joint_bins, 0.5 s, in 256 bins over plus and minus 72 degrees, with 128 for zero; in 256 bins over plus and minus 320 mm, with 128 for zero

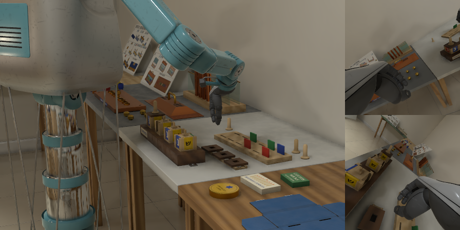R joints -7 49 -10 95 77 -49 -50, 356 -346 99, 0 3 -100, 69 73 2, 16, tips 15 32 124, 21 62 125, 4 63 126. L joints -18 72 -11 130 43 -38 32, 338 285 218, 0 -15 -99, -94 34 -5, 12, tips 15 -33 124, 21 -60 126, 4 -61 125. Torso joints 438. Base. Camera -1142 -1380 553, 75 61 -23, 63 -78 -3

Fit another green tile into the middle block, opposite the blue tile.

140 89 150 118 32 121 229 42 128 128 128 128 128 128 128 128 128 128 128 128 128 128 128 128 32 128 128 128 128 128 128 128 128 128 128 128 128 128
